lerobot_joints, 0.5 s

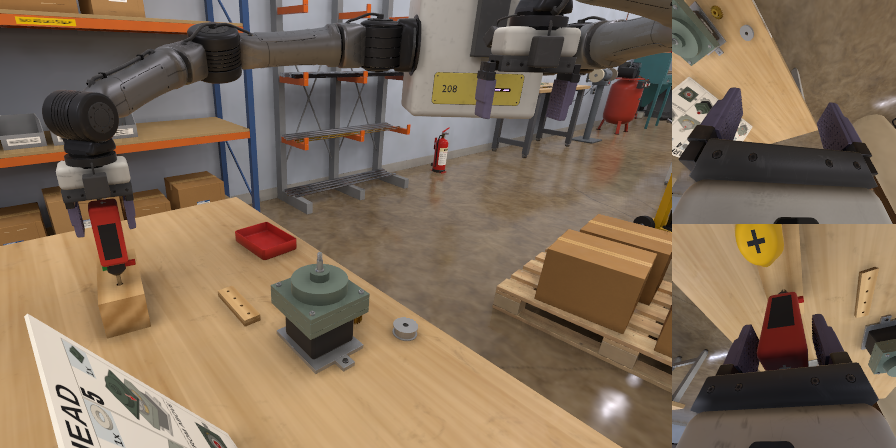R joints 83 73 -101 56 99 -74 -48, 470 -709 191, 0 0 -100, -50 86 -1, 64. L joints 97 7 -84 87 96 -97 82, 490 -68 393, 0 0 -100, 0 100 0, 94. Torso joints 476. Base. Camera 1073 -327 467, -91 0 -41, -1 100 2
{"right_j1.pos": 82.8, "right_j2.pos": 72.5, "right_j3.pos": -101.3, "right_j4.pos": 55.6, "right_j5.pos": 98.5, "right_j6.pos": -73.5, "right_j7.pos": -48.1, "right_grip.pos": 68, "left_j1.pos": 96.7, "left_j2.pos": 6.5, "left_j3.pos": -83.8, "left_j4.pos": 87.4, "left_j5.pos": 96.4, "left_j6.pos": -97.3, "left_j7.pos": 81.7, "left_grip.pos": 100, "t1.pos": 476.0, "forward.pos": 0.0, "left.pos": 0.0, "turn_left.pos": 0.0}

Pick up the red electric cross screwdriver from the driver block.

{"right_j1.pos": 82.2, "right_j2.pos": 72.3, "right_j3.pos": -101.5, "right_j4.pos": 55.4, "right_j5.pos": 98.9, "right_j6.pos": -72.9, "right_j7.pos": -48.3, "right_grip.pos": 25, "left_j1.pos": 96.7, "left_j2.pos": 6.5, "left_j3.pos": -83.7, "left_j4.pos": 87.4, "left_j5.pos": 96.4, "left_j6.pos": -97.3, "left_j7.pos": 81.7, "left_grip.pos": 100, "t1.pos": 475.8, "forward.pos": 0.1, "left.pos": 0.1, "turn_left.pos": 0.0}
